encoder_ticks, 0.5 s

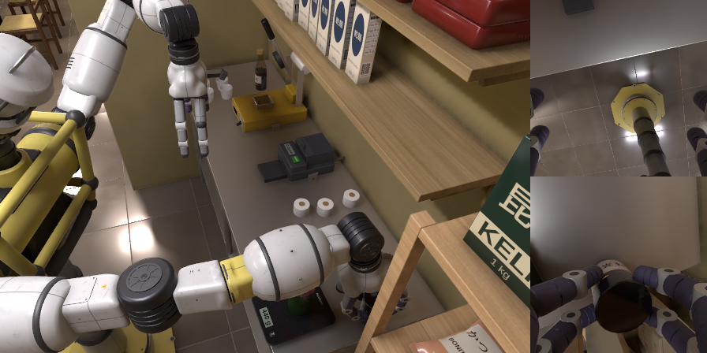R joints 97 -5 -98 21 -85 77 -163, 1056 -80 90, 29 5 -96, 94 17 29, 41, tips 31 -33 233, 29 33 233, -29 36 233, -29 -37 234. L joints -24 134 57 114 -44 92 -22, 472 322 370, 0 0 -100, 20 -98 0, 202, tips 29 117 235, 29 -117 235, -29 -117 235, -29 117 235. Torso joints 554. Camera 801 -651 1123, -8 71 -70, 99 11 0
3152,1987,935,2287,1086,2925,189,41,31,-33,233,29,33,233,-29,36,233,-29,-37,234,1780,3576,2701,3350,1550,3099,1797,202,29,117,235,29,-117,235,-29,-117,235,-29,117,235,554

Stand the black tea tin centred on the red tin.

3207,2010,948,2346,1095,2973,225,26,30,-7,223,29,-3,218,-29,-1,219,-29,4,218,1781,3575,2701,3351,1550,3099,1797,202,29,117,235,29,-117,235,-29,-117,235,-29,117,235,554
